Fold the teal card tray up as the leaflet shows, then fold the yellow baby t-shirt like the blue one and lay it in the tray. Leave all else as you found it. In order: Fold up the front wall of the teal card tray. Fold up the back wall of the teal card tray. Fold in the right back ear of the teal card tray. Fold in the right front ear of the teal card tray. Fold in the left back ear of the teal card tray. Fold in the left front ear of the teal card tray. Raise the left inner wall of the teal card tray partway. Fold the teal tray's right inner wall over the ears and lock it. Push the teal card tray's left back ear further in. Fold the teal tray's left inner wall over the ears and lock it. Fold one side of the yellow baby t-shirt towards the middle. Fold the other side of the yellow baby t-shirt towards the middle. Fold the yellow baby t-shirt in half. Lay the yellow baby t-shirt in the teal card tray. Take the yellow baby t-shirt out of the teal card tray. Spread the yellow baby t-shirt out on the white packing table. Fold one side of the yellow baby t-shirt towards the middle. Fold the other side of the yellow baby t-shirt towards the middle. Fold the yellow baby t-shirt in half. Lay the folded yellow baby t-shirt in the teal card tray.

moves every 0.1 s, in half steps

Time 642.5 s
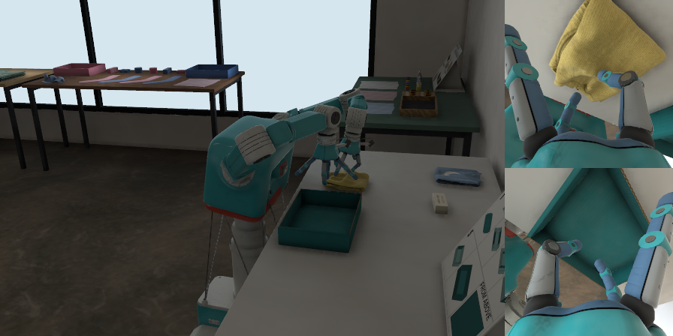C521 R553661638500600500472500404032t500477623i597500608m500523623r404500609e495615594 L582681710483598511583520448040t500526623i597500608m500473623r404500609e600632776

L488500493514498521500
L490502494510498516500
L493512498
L494522501
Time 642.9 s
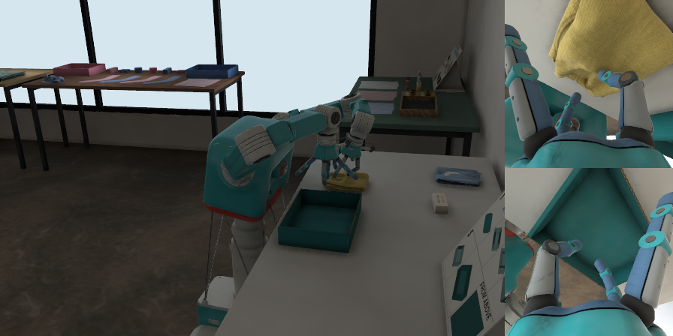C521 R553661638500600500472500404032t500477623i597500608m500523623r404500609e495615594 L580683709471594518580534451040t500526623i597500608m500473623r404500609e601635772

L493522504500500500500
L493516504
L489510505
L484504508
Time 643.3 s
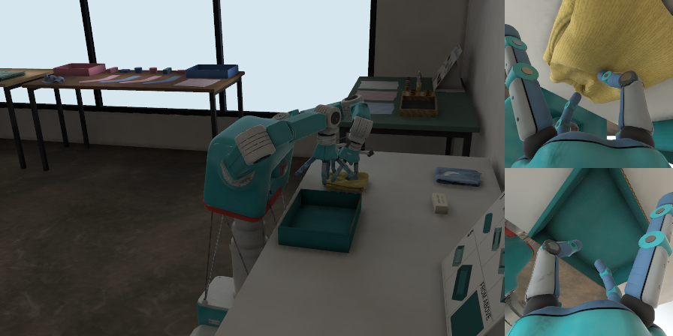C521 R553661638500600500472500404032t500477623i597500608m500523623r404500609e495615594 L578687709471594518580534451039t500526623i597500608m500473623r404500609e601637772

L478500510
L474498511
L472498511
L472498511
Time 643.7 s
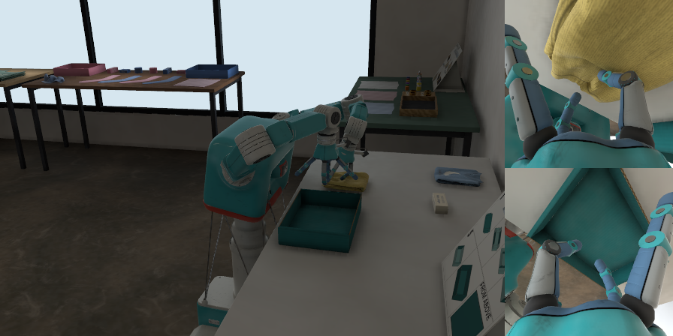C521 R553661638500600500472500404032t500477623i597500608m500523623r404500609e495615594 L573687711471594518580534451040t500526623i597500608m500473623r404500609e601637773

L472496511
L470496512
L470498512
L470498512
